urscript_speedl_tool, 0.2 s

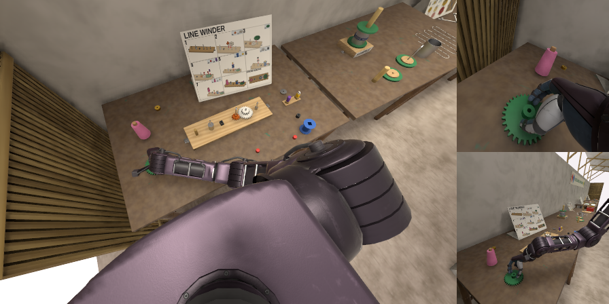R -319 642 236, -31 94 -14, -40 0 92, 36, tips 13 15 104, 20 64 105, 5 64 106, -9 34 56, -18 33 50. Base. Head -30 66. Camera 669, 0 91 41, 100 0 0

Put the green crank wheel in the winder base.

speedl(in_tool([-0.005, -0.002, 0.007, 0.00, 0.00, 0.00]), a=5)
rq_move(138)
set_thumb([0.000, 0.000, 0.000])
set_index([0.000, 0.000, 0.000])
set_middle([0.000, 0.000, 0.000])
set_ring([0.000, 0.000, 0.000])
set_little([0.000, 0.000, 0.000])
set_base([0.000, 0.000, 0.00])
set_head([0.00, 0.00])
